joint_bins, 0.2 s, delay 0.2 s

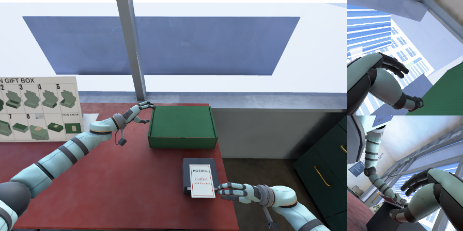R joints -3 39 -18 95 -59 86 44, 303 -160 880, 10 92 -37, 4 37 93, 40, tips 13 13 105, 18 66 105, 3 65 105. L joints 41 40 -40 76 -27 26 72, 605 101 949, 45 -68 -57, -43 40 -81, 52, tips 13 -7 104, 18 -71 105, 4 -72 105. Torso joints 277. Base. Head 0 39. Camera 125 0 1409, 72 0 -70, 0 -100 0

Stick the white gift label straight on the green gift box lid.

129 125 126 127 128 127 128 101 128 132 128 128 124 128 128 124 128 128 128 128 128 128 128 128 164 128 128 128 128 128 128 128 128 128 128 128 128 128 128 128
